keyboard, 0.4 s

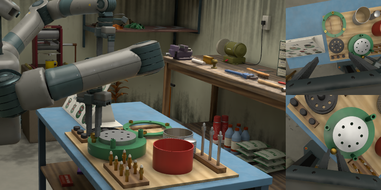R -171 544 1708, 0 100 0, 89 0 -46, 27. L -155 321 2000, 0 100 0, 40 0 -92, 128. Base. Camera 646, 1 22 98, 100 -4 0

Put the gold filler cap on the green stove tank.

R> f2 w1 x5
